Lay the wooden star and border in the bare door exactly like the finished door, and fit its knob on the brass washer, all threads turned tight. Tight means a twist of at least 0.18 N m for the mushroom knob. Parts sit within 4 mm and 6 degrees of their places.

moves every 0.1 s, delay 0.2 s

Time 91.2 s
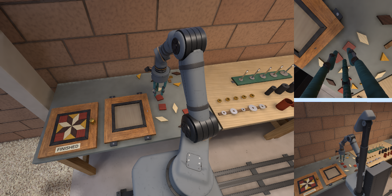C552 R516669392500600501482499598038e527559347 E490552

B500467500
B501479500
B500490500
hold
hold
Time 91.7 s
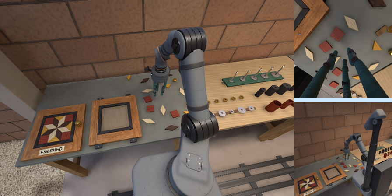C552 R516669392499600501482499598038e529559348 E490552

hold
hold
hold
hold
hold
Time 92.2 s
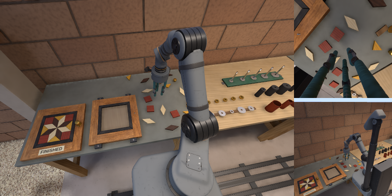C552 R516669392500600501482499598038e530559348 E490552

hold
R504500496500500500535
R509500491500499500500
R515500485500498500500
R520499480500496500500
R526499473500494500500
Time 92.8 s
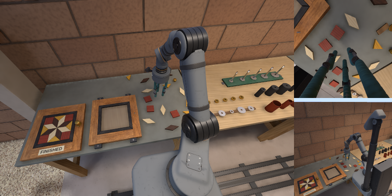C552 R518669390500600501481499598044e532558347 E490552

R532499467500493500500
R536499462499493500500
R539500460499492500500
R540500459499492500500
R540501458499491500500
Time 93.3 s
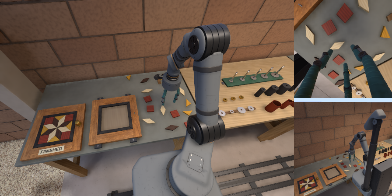C552 R533669375500600502471498596073e542551337 E490552

R540504458499491500500e530495473
R538509460499492500500e532500476
R534514465499493500500e528504483
R528518470499494500500e522507492
R519519479499495500500e515509500
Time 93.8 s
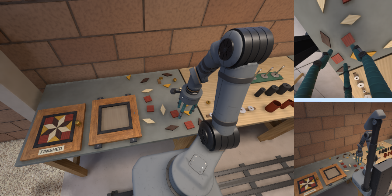C552 R554671353499600502456498590073e558547322 E490552

R512519487500496500500e510511504
R507515494
R503509498500499500500
R500504500
hold
